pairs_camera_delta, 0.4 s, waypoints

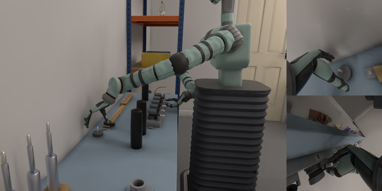R 151 42 1426, -99 -5 11, -11 64 -76, 21, tips 13 23 104, 18 57 105, 4 57 106. L -212 131 1048, -1 97 25, 93 -8 35, 81, tips 13 8 104, 18 -87 105, 3 -87 105. Base. Camera 451, 1 -97 -25

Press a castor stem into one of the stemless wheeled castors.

R: position x=+10 y=+0 z=-3 rotation rx=+0.0 ry=+0.0 rz=+0.1 grip=-1 thumb thumb_x=+0 thumb_y=+0 thumb_z=+0 index index_x=+0 index_y=+0 index_z=+0 middle middle_x=+0 middle_y=+0 middle_z=+0 | L: position x=+0 y=+0 z=+0 grip=-1 thumb thumb_x=+0 thumb_y=+0 thumb_z=+0 index index_x=+0 index_y=+0 index_z=+0 middle middle_x=+0 middle_y=+0 middle_z=+0 | base forward=+0 left=+0 turn_left=+0.0
